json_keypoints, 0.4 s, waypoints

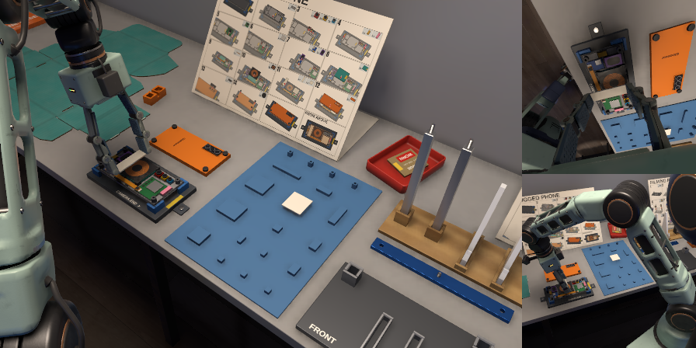R 465 183 80, -9 -26 -96, 96 -29 -1, 67. Base. Camera -87 -291 671, 68 25 -68, 36 -93 1
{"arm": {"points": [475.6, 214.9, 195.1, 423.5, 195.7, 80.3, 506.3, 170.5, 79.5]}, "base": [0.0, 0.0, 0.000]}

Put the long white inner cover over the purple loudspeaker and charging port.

{"arm": {"points": [494.9, 258.7, 184.6, 448.4, 238.6, 69.4, 521.4, 216.6, 69.0]}, "base": [0.0, 0.1, 0.000]}
